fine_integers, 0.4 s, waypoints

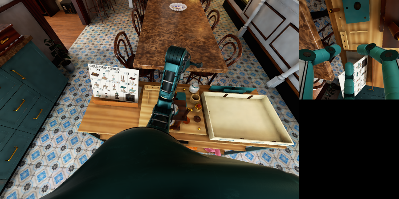R 524 -250 400, 28 -8 -96, -54 81 -23, 35, tips 0 -26 152, 22 13 152, -23 13 152. Base. Head -11 59. Camera 98 -13 868, 51 -10 -85, -19 -98 0
52373,-24994,39980,-8719,27499,-2351,3528,0,-2609,15225,2223,1284,15242,-2256,1302,15212,0,0,0,-1910,10236

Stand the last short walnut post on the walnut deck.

66506,-27120,42211,-8602,27423,-3397,3566,0,-2655,15193,2284,1365,15217,-2300,1331,15205,7,1,2,-1910,10236
